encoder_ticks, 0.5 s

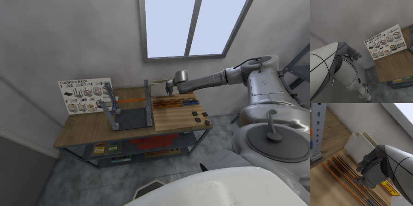R joints 63 73 -92 103 41 -40 74, 675 -391 1026, -5 -2 -100, 100 -3 -5, 13, tips 16 36 135, 25 65 136, 7 65 135, -11 65 132. L joints 44 96 -9 120 90 -86 42, 537 441 1434, 0 0 -100, -100 0 0, 104, tips 9 10 133, 25 -112 135, 7 -113 135, -11 -113 131. Torso joints 900. Base. Head -23 47. Camera 129 -31 1598, 63 -26 -73, -39 -92 0
2769,2880,999,3215,2519,1591,2890,13,16,36,135,25,65,136,7,65,135,-11,65,132,2549,3137,1951,3417,3077,1067,2526,104,9,10,133,25,-112,135,7,-113,135,-11,-113,131,900,0,0,2048,1789,2582

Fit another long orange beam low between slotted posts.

2638,2729,1054,2989,2341,1608,3076,13,16,35,135,25,65,135,7,66,136,-11,65,132,2542,3140,1954,3420,3077,1071,2527,104,9,10,133,25,-112,135,7,-113,135,-11,-113,131,902,0,0,2048,1787,2582
